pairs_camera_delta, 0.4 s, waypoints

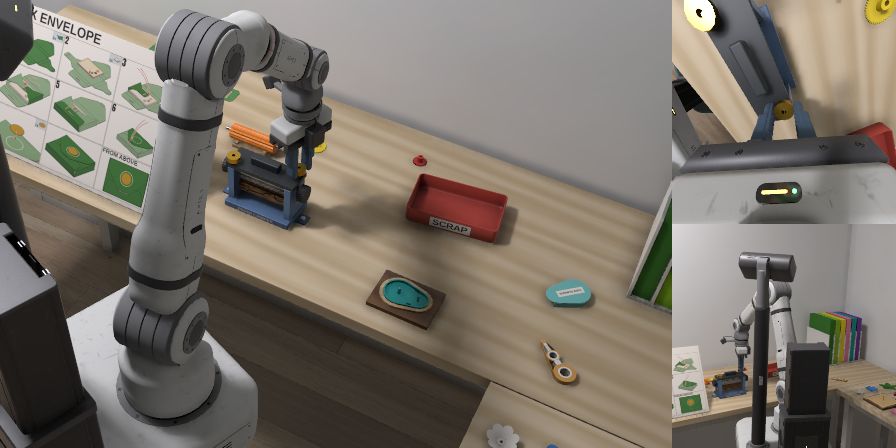R -68 -106 1646, -6 71 71, 70 -48 54, 26. Base. Camera 1205, 6 -71 -70

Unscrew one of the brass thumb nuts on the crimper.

position x=+0 y=+0 z=+0 rotation rx=+3.0 ry=-36.0 rz=-35.8 grip=-13 | base forward=+0 left=+0 turn_left=+0.0
